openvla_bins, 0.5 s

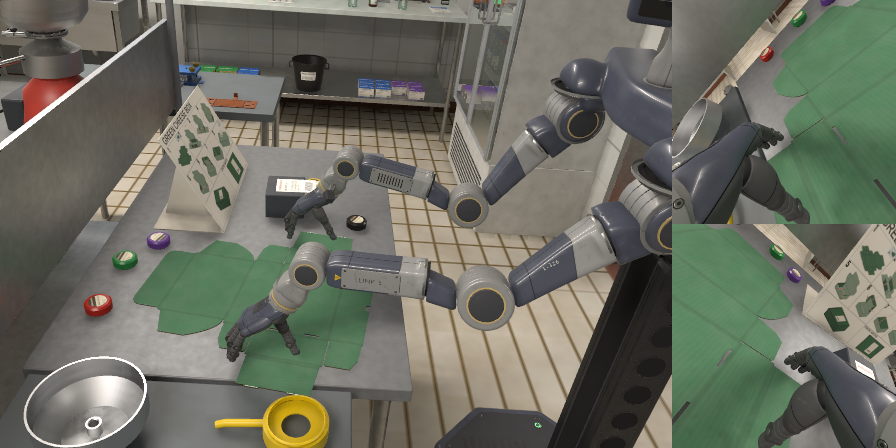R -65 28 1467, 9 84 53, -97 -5 24, 96, tips 15 -12 123, 21 106 124, 4 106 125, -13 107 122, -28 104 102. L -140 248 1109, 7 88 47, 99 -1 -15, 96, tips 15 12 123, 21 -106 124, 4 -106 125, -13 -107 122, -28 -104 102. Base. Camera 840, 6 -85 -53

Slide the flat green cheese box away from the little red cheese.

144 145 125 129 125 127 255 128 128 128 128 128 128 128 128 128 128 128 128 128 128 128 152 138 138 128 125 126 255 128 128 128 128 128 128 128 128 128 128 128 128 128 128 128 128 128 128
